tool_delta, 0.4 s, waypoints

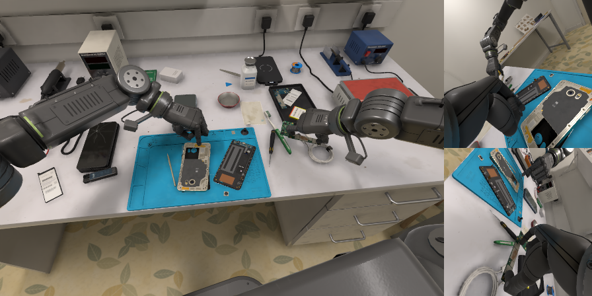R 221 434 370, 18 92 34, -91 2 42, 37, tips 12 6 96, 12 73 96, 5 38 53, -9 35 47, -18 35 43. L -61 429 351, 27 96 -6, -94 28 19, 0, tips 17 -37 67, 15 -40 105, 5 -36 62, -8 -34 55, -18 -32 50. Base. Head -17 52. Camera 494, 0 79 61, 100 0 0

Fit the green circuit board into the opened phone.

R540565481471499433485t501514498i502485498m500500500r500500500l500500500 L500500500t500500500i500501499m500500500r500500500l499500501 B500500500 E499500
